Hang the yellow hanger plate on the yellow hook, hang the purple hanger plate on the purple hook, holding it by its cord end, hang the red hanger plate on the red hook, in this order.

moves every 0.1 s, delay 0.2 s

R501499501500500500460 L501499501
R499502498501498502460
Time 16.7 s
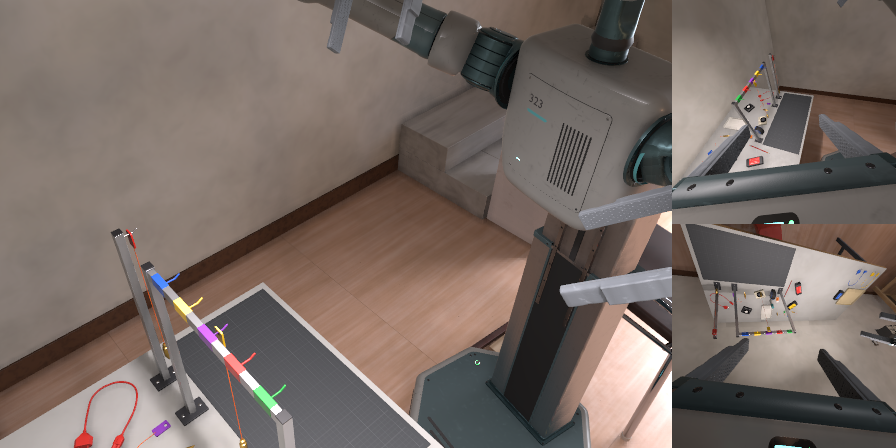C540 R512591467477567430574465442128e486594570 L570615373429561535544499590128e660642324

R497506493503494506460
R491515484507487512469
R486524474512479519500
R481533466516472525500
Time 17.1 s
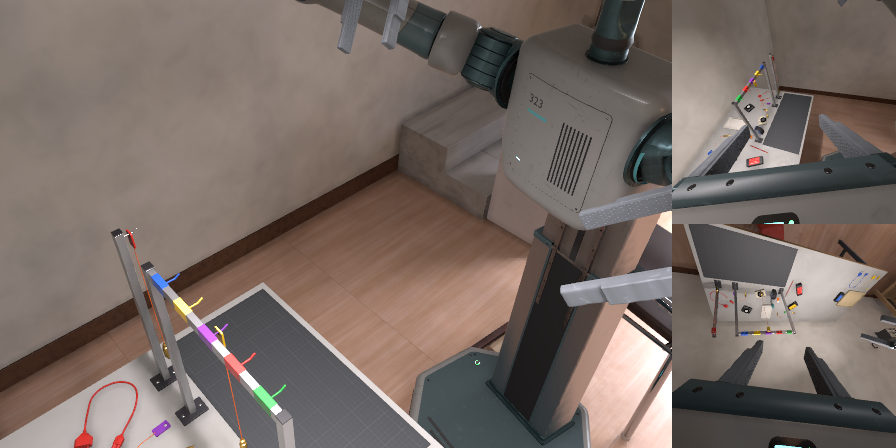C540 R511593465477568430578470445056e485595568 L570615373429561535544499590128e660642324

R479539460518467529500
R478543458519464530500
R478545458519463531500
R478545458519462531500
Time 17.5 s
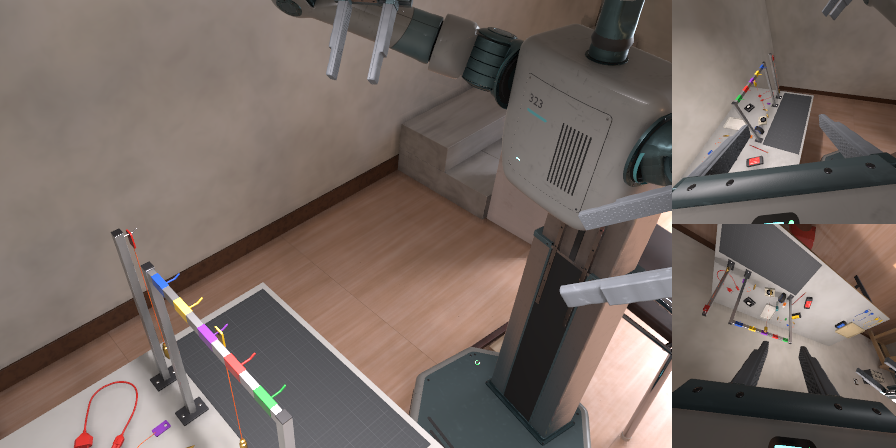C540 R505604453479574436596502471056e480600556 L570615373429561535544499590128e660642324

R477545459518462532500
R476545460518461532500
R475544460518461532500e494517463
R475543460519461531500
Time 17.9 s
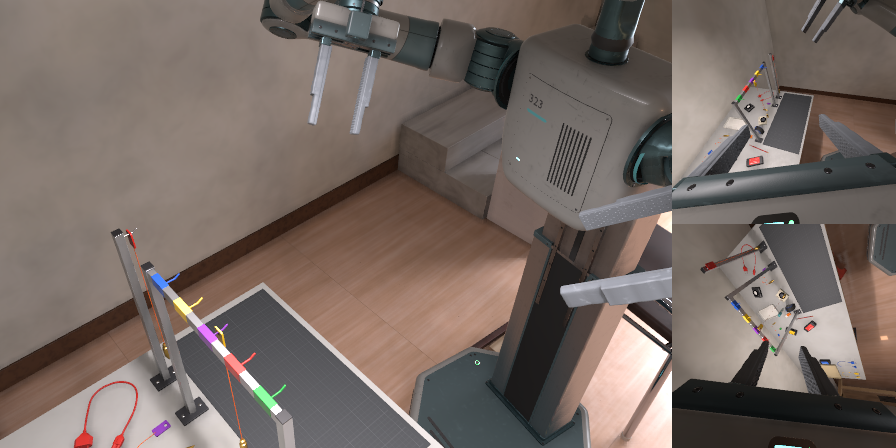C540 R497618440478579443592536514056e477607543 L570615373429561535544499590128e660642324

R474542460519462531500
R473542461519462531500
R473541461518462532500
R473541461519461531500
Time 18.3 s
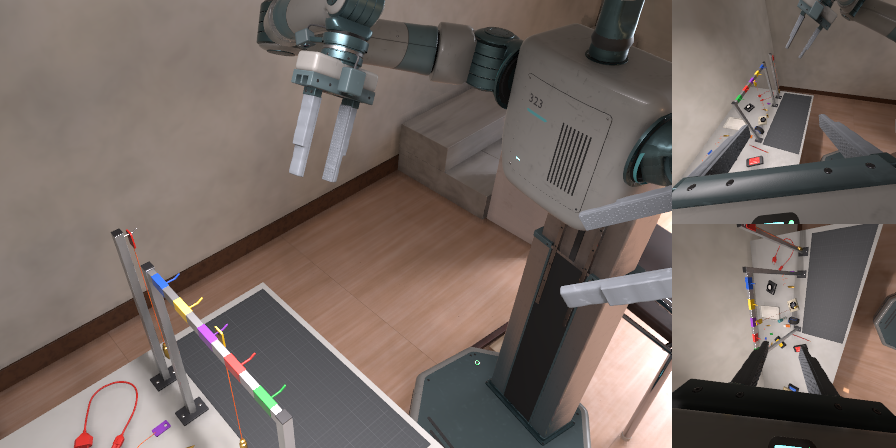C540 R489631427474583450563554557056e475611531 L570615373429561535544499590128e661642324

R472541461519461531500
R472540461520461530500
R473540461520461530500
R474539460520461530500
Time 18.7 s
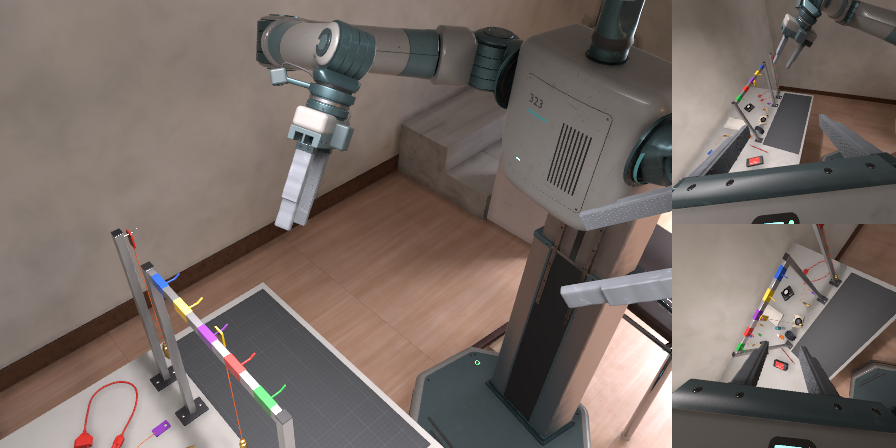C540 R480644415467583455515551584056e475614521 L570615373429561535544499590128e661642324

R474539461520461530500
R475538462520462529500
R476536464520463528500
R480531470517468524500
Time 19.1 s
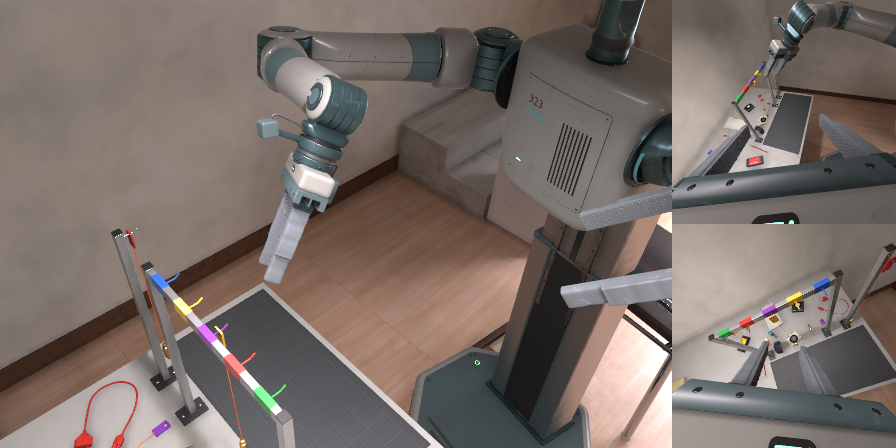C540 R472657402459581458466528589056e477616511 L570615373429561535544499590128e661642324

R484523478513474519500
R490515486509483513500
hold
R498502498
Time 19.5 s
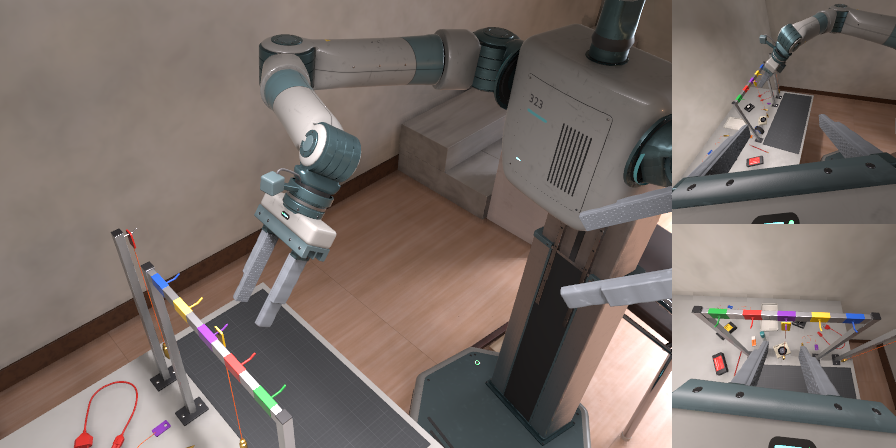C540 R467666394454579459436503577056e478617505 L570615373429561535544499590128e661642324

hold
hold
hold
hold
hold
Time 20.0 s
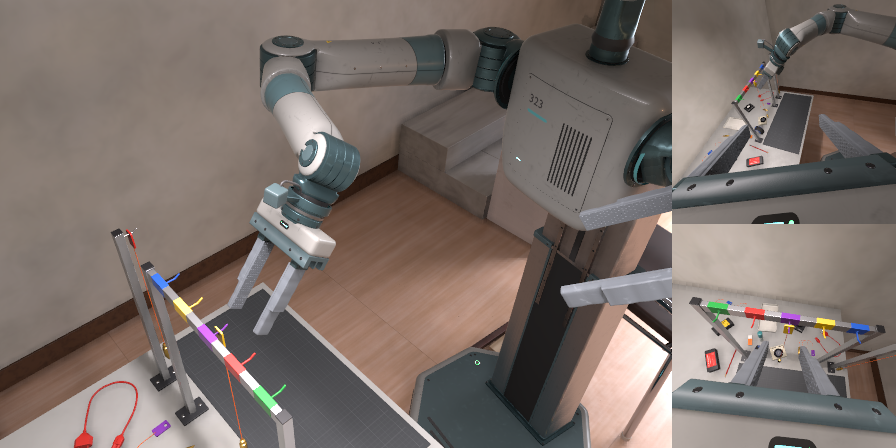C540 R466667393453578459434500575056e478617504 L570615373429561535544499590128e661642324

R501498503
R501498504
hold
hold
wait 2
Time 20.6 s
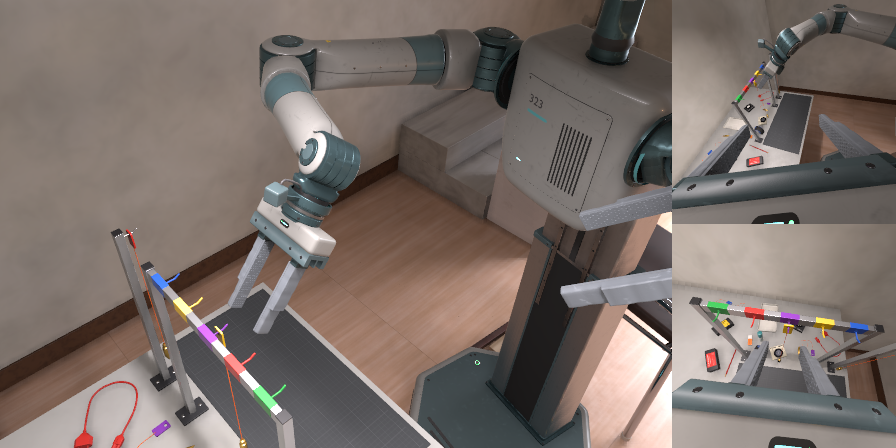C540 R466666393453578459434500575056e478616504 L570615373429561535544499590128e661642324

R495503497500500500478
R489508493
R484512490
R482513489499499501500
R484511490
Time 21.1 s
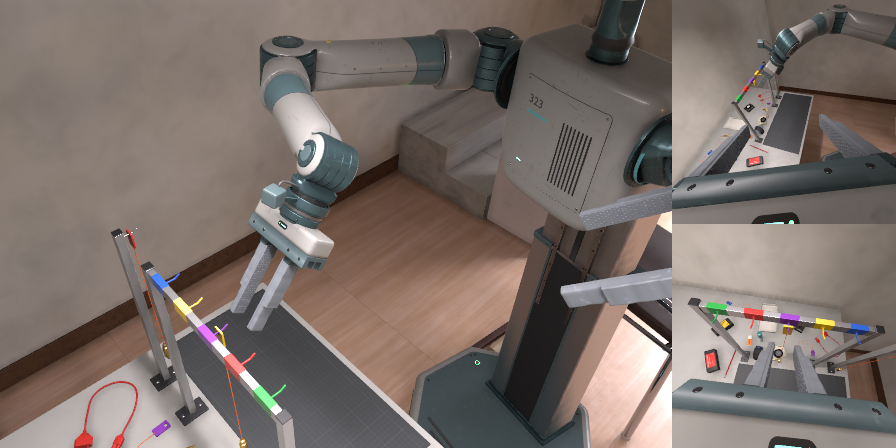C540 R464668392453578459434500575034e479618503 L570615373429561535544499590128e661642324

R487509491
R490508493
R492506494
R494504496
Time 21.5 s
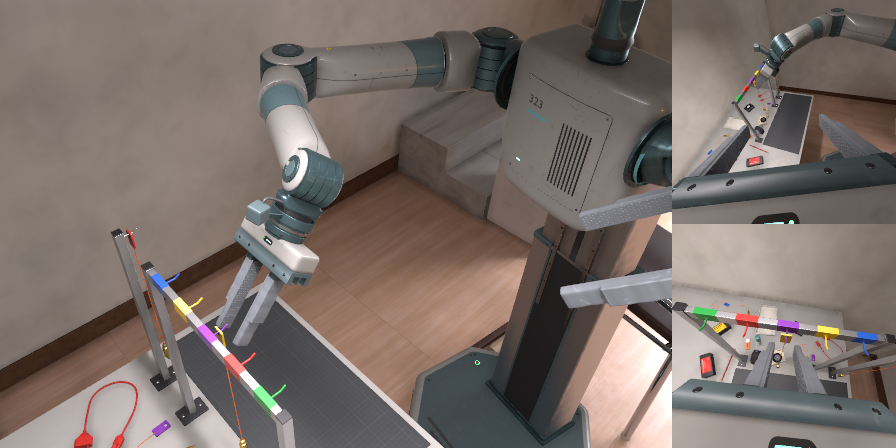C540 R459671388453578458433500575034e479620501 L570615373429561535544499590128e661642324

hold
hold
R500499502500500500465
hold
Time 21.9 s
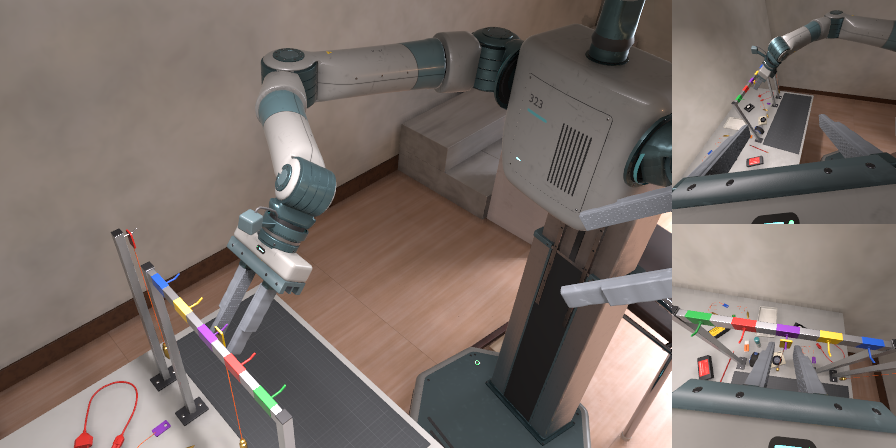C540 R457673386453578458433500574034e479621500 L570615373429561535544499590128e661642324

hold
hold
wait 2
R502498503503501496500
R503497504506501492500
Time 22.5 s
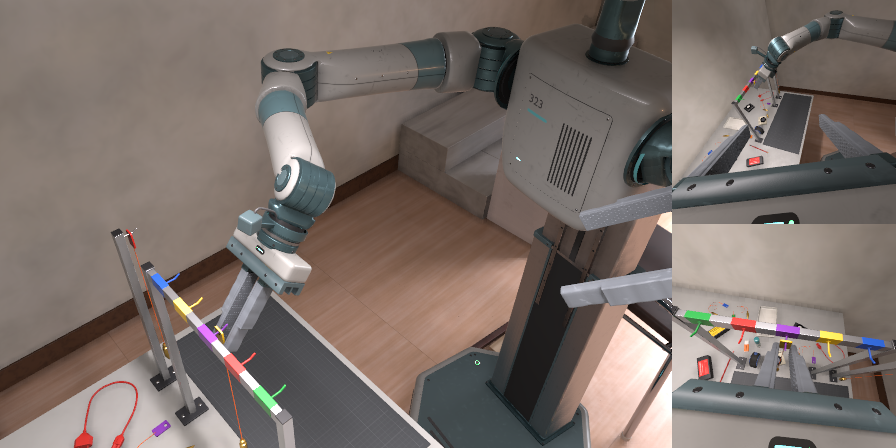C540 R457673386453578458433500574019e479621500 L570615373429561535544499590128e661642324

R505497505509501489500
R506497506510500488500
R508496507510500489500
R508495508508500491500
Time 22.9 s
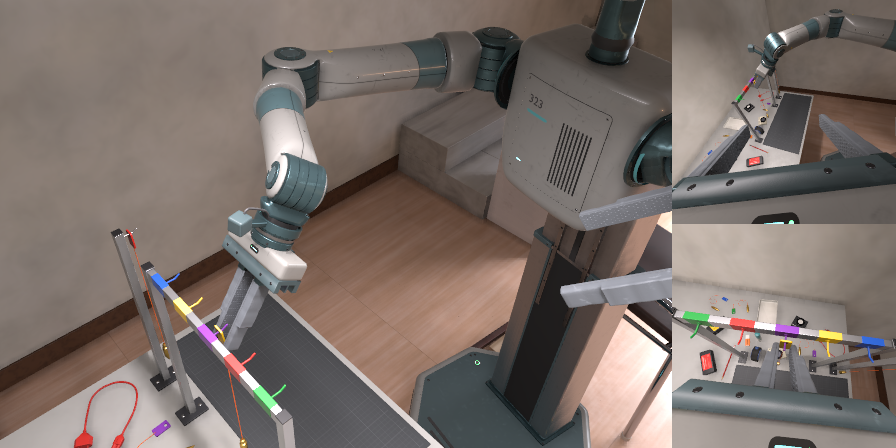C540 R458673387460585465434500575019e480619497 L570615373429561535544499590128e661642324

R509494508506500493500
R508494508
R508494508503500497500
R507494509502500498500
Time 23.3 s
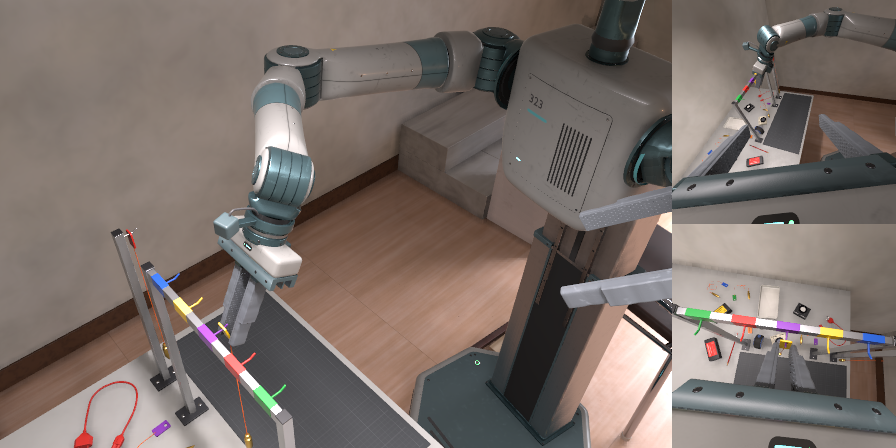C540 R460672389468590471434500575019e482617494 L570615373429561535544499590128e661642324

R507492512
R505491516
R499493519
R493495521
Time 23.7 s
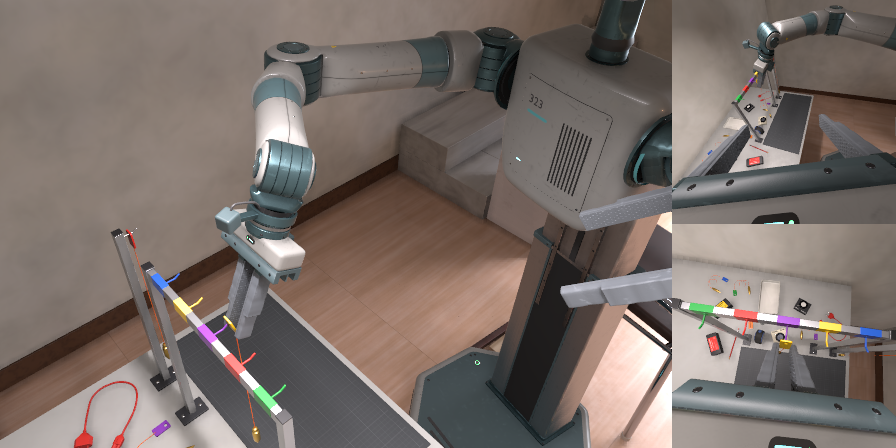C540 R462670392469591473434500575019e481615496 L570615373429561535544499590128e661642324

R488498520
R487499518
R488499517
R490497517
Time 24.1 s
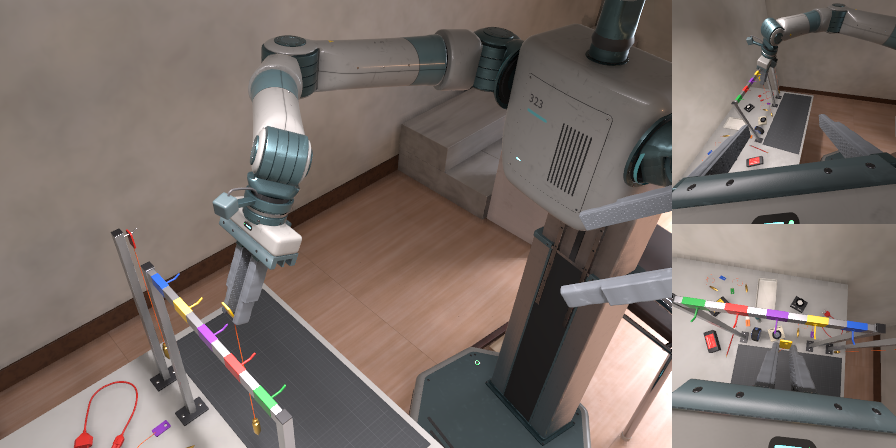C540 R460669398469591473434500575019e479615501 L570615373429561535544499590128e661642324

R490497519 L501499502
R487497520
R485500517
R483503512
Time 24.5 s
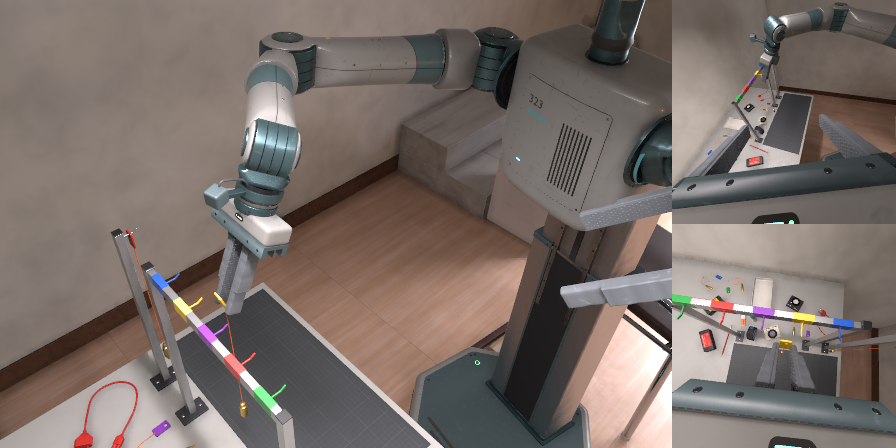C540 R456668402469591473434500575019e478615506 L570615373429561535544499590128e661642324

hold
R493502503
hold
hold
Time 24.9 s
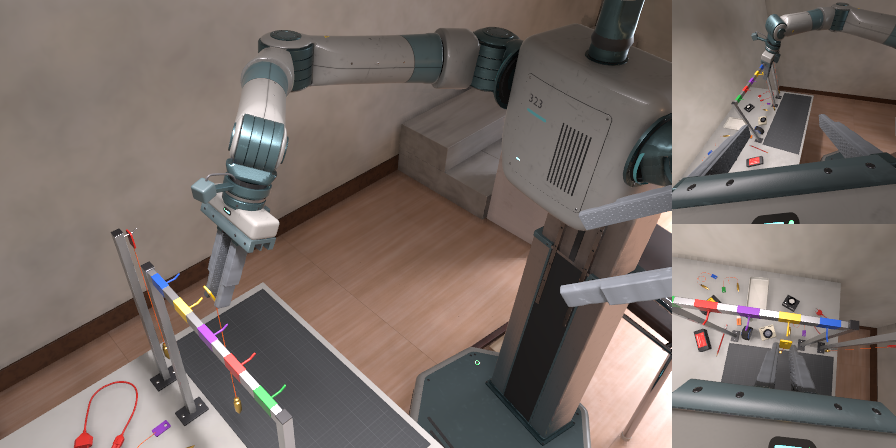C540 R452670405470591473434500575019e477616508 L570615373429561535544499590128e661642324

hold
hold
hold
hold
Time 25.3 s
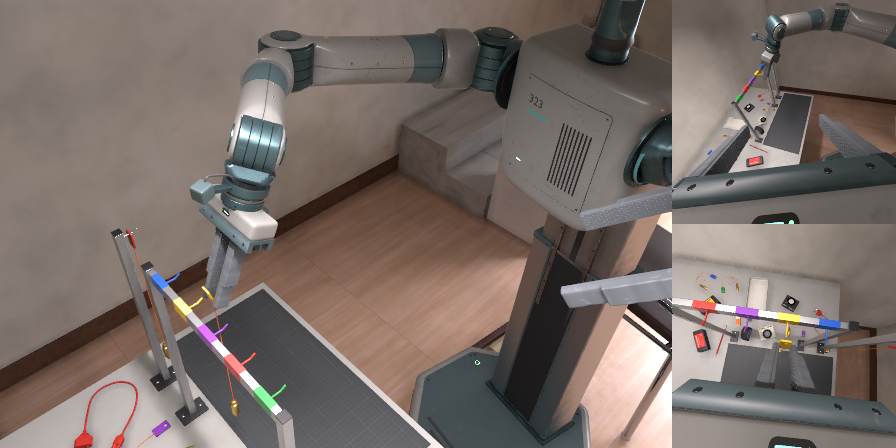C540 R452670405469591473434500575019e477616508 L570615373429561535544499590128e661642324

hold
hold
hold
hold
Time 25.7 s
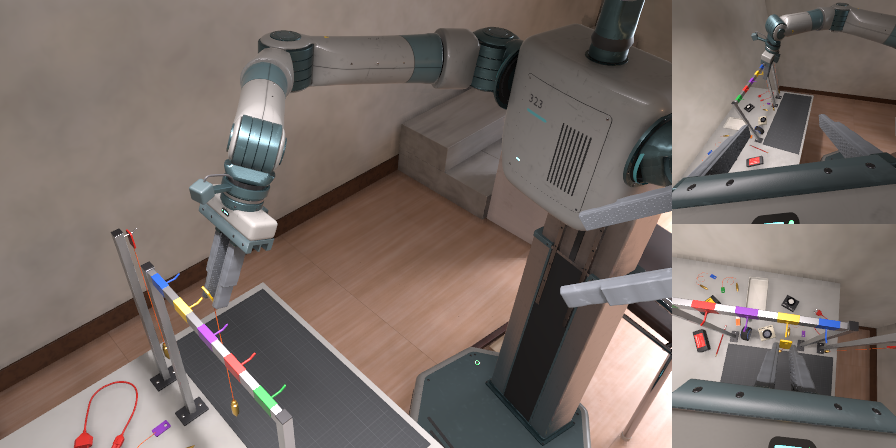C540 R452670405469591473434500575019e477616508 L570615373429561535544499590128e661642324

hold
hold
hold
R499500500
R497501499
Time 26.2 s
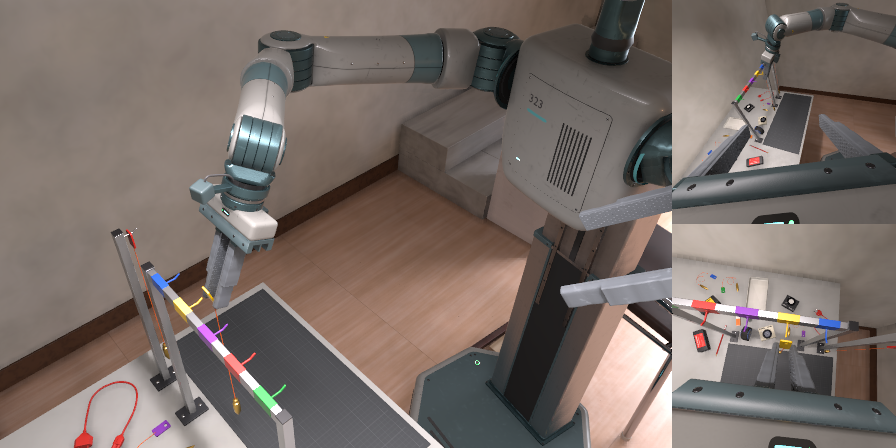C540 R452670405469591473434500575019e477616508 L570615373429561535544499590128e661642324

R496502497
R496502497
R496502497
R495502497500500500500
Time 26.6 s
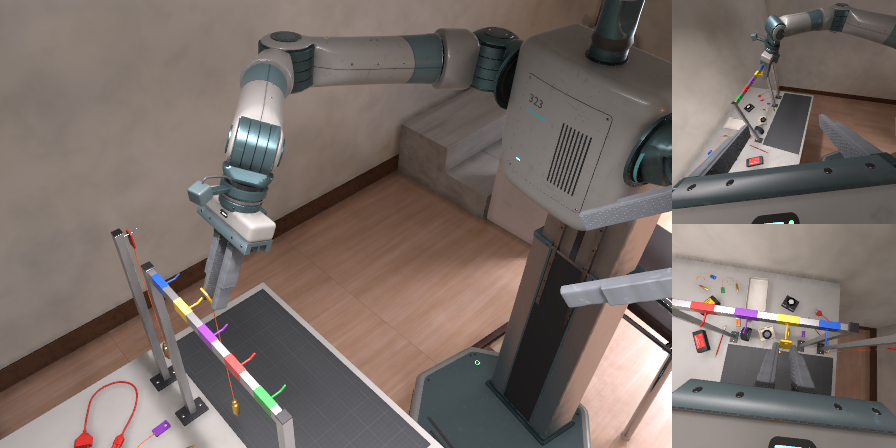C540 R451670404470591473434500575019e478616507 L570615373429561535544499590128e661642324

R495503498
R495503497
R495502497
R495501497
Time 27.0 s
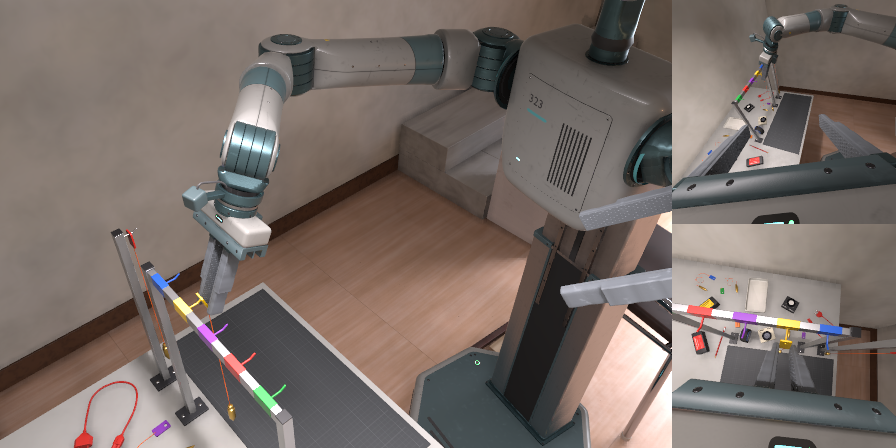C540 R449671403470591473434500575019e478617506 L570615373429561535544499590128e661642324

R496500497
R496499497
R497499498
hold
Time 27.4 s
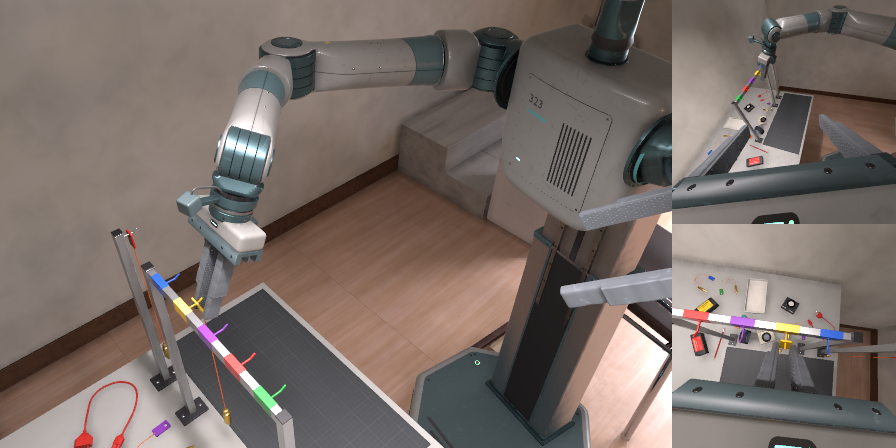C540 R447672401470591473434500575019e478618504 L570615373429561535544499590128e661642324

hold
hold
hold
hold
